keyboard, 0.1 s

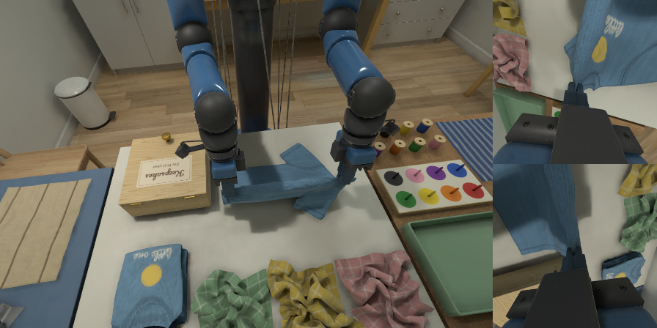R -62 504 279, 3 98 -20, 12 -20 -97, 4. L 230 503 308, 3 98 -20, -11 20 97, 4. Base. Camera 609, -3 81 58, 100 4 0

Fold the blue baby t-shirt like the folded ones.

R> d6 r15 s4 k2 q2 x2 L> d5 r16 w4 k2 q2 x2
